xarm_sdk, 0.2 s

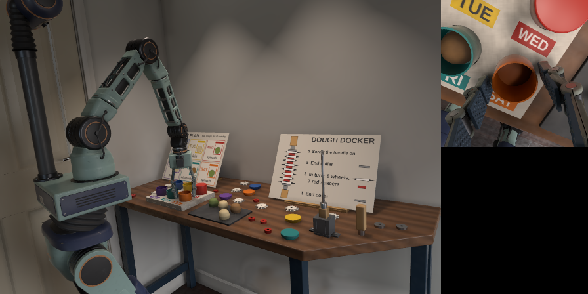R 427 85 57, 1 0 -100, 77 -64 1, 67. Base. Camera -298 -1020 472, 65 74 -17, 74 -66 -8
arm.set_servo_cartesian([426.9, 85.3, 56.7, 179.5, -0.2, 50.2])
arm.set_gripper_position(415)
base.move(0.0, 0.0, 0.0)

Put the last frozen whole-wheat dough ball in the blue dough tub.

arm.set_servo_cartesian([426.9, 85.3, 63.7, 179.5, -0.2, 50.2])
base.move(0.1, -0.1, 0.0)
